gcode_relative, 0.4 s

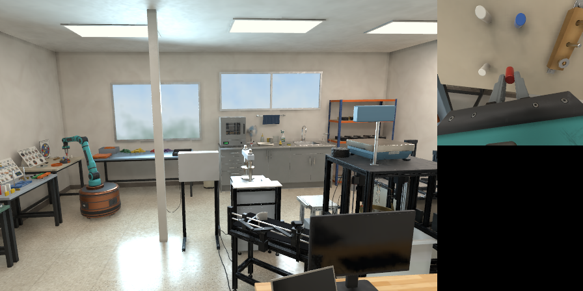R 533 -588 95, 0 0 -100, 99 11 0, 19. Base. Camera -508 4426 897, -33 -93 -16, -94 33 -1

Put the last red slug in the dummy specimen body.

G91 G1 X-6.2 Y90.6 Z19.5 A-0.2 B0.0 C-2.8 S13.0
